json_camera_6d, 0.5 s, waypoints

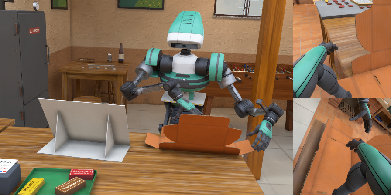R 222 130 1721, -3 97 25, 94 11 -32, 96, tips 15 -30 112, 21 125 111, 4 126 112, -13 125 110, -29 120 88. L 511 220 1581, -66 70 26, 11 -26 96, 96, tips 15 30 112, 21 -124 112, 4 -126 112, -13 -125 110, -29 -120 89. Base. Camera 1461, 4 -96 -26
{"right": {"position": [0.222, 0.130, 1.721], "rotation": [0.335, -0.228, 0.914, 0.942, 0.109, -0.318], "gripper": 0.096, "thumb": [0.015, -0.030, 0.112], "index": [0.021, 0.125, 0.111], "middle": [0.004, 0.126, 0.112], "ring": [-0.013, 0.125, 0.110], "little": [-0.029, 0.120, 0.088]}, "left": {"position": [0.511, 0.220, 1.581], "rotation": [-0.741, -0.665, -0.093, 0.110, -0.257, 0.960], "gripper": 0.096, "thumb": [0.015, 0.030, 0.112], "index": [0.021, -0.124, 0.112], "middle": [0.004, -0.126, 0.112], "ring": [-0.013, -0.125, 0.110], "little": [-0.029, -0.120, 0.089]}, "base": [0.000, 0.000, 0.000]}

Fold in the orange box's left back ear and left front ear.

{"right": {"position": [0.231, 0.141, 1.711], "rotation": [0.339, -0.227, 0.913, 0.941, 0.109, -0.322], "gripper": 0.096, "thumb": [0.015, -0.024, 0.117], "index": [0.021, 0.115, 0.119], "middle": [0.004, 0.116, 0.120], "ring": [-0.012, 0.115, 0.118], "little": [-0.028, 0.113, 0.095]}, "left": {"position": [0.501, 0.224, 1.584], "rotation": [-0.740, -0.666, -0.093, 0.110, -0.257, 0.960], "gripper": 0.096, "thumb": [0.015, 0.023, 0.116], "index": [0.021, -0.113, 0.119], "middle": [0.004, -0.116, 0.119], "ring": [-0.013, -0.115, 0.117], "little": [-0.028, -0.115, 0.095]}, "base": [0.000, 0.000, 0.000]}
